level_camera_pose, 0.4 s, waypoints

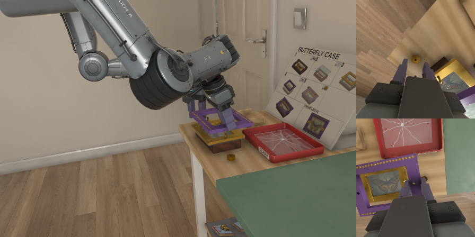R 124 364 906, 30 95 8, 27 0 -96, 29. L 38 423 1167, 0 100 0, 74 0 -68, 42. Base. Camera 474, -3 35 94, 100 9 0
R531591477530595508527500404029 L510606542500600500574500432042 B500500500

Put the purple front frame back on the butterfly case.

R529596486530595508528500404000 L510606542501600500594499465042
